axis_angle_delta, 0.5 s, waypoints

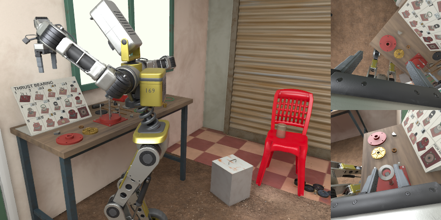R 265 -296 167, 40 70 -59, 87 -50 0, 38. L 445 58 394, 0 0 -100, 0 -100 0, 110. Base. Camera -274 1267 591, 11 -95 -31, -99 -11 0

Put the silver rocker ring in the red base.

right position: 0.1 0.1 -7.2; rotation: 0.09 -0.11 0.99 0.1; gripper: 2.7
left position: 0.0 0.0 0.0
base: 0.0 0.0 0.0
